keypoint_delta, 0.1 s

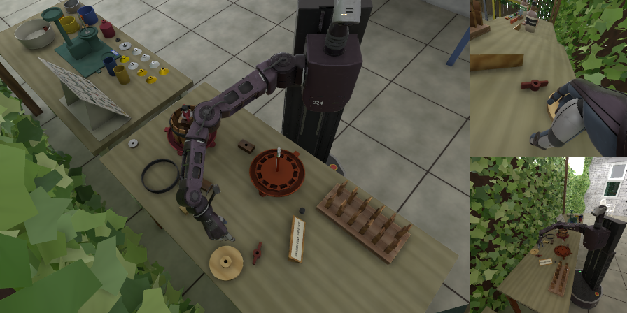R -89 1023 370, 34 93 16, 42 0 -91, 36, tips 13 6 105, 13 73 106, 5 36 63, -8 34 56, -18 33 50. Base. Camera 1082, -5 83 55, 100 7 0

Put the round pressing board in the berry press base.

R494490482512500494498500479t500500500i500500500m500500500r500501500l500500500 B500500500
